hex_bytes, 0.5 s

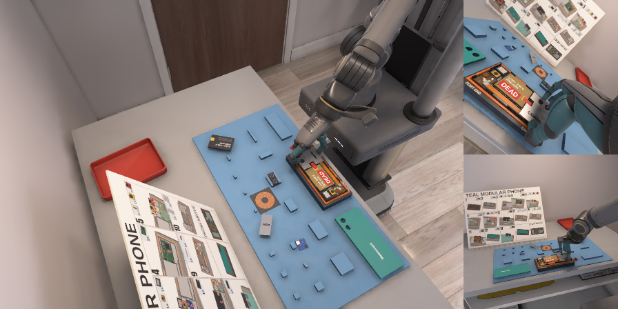R 152 637 444, 7 99 -10, -90 2 -44, 30, tips 13 10 92, 13 67 92, 6 37 54. Base. Camera 1490, -3 81 59, 100 4 0

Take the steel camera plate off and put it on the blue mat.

80B8077DA800800800D077F97C98077F682B80C800800800800800800
